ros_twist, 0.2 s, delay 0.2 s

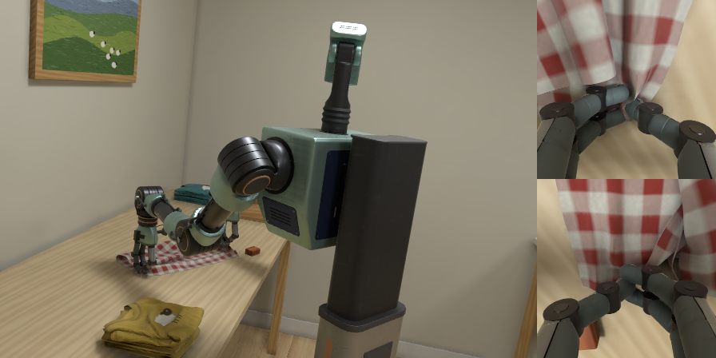R 658 -197 38, -1 0 -100, 99 15 -1, 0, tips 0 -1 141, 12 2 144, -12 4 145. L 608 160 15, 0 1 -100, -100 -7 0, 0, tips 0 7 143, 12 -6 144, -12 -7 144. Base. Camera -729 905 646, 72 -66 -19, -65 -75 12

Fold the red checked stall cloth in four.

right_twist: {linear: {x: -0.004, y: 0.007, z: 0.009}, angular: {x: 0.00, y: 0.00, z: 0.04}}
right_gripper: {position: 0.017}
right_thumb: {thumb_x: 0.000, thumb_y: -0.007, thumb_z: 0.001}
right_index: {index_x: 0.000, index_y: 0.013, index_z: 0.001}
right_middle: {middle_x: 0.000, middle_y: 0.011, middle_z: 0.002}
left_twist: {linear: {x: 0.000, y: 0.000, z: 0.000}, angular: {x: 0.00, y: 0.00, z: 0.00}}
left_gripper: {position: 0.000}
left_thumb: {thumb_x: 0.000, thumb_y: 0.000, thumb_z: 0.000}
left_index: {index_x: 0.000, index_y: 0.000, index_z: 0.000}
left_middle: {middle_x: 0.000, middle_y: 0.000, middle_z: 0.000}
cmd_vel: {linear: {x: 0.000, y: 0.000}, angular: {z: 0.00}}
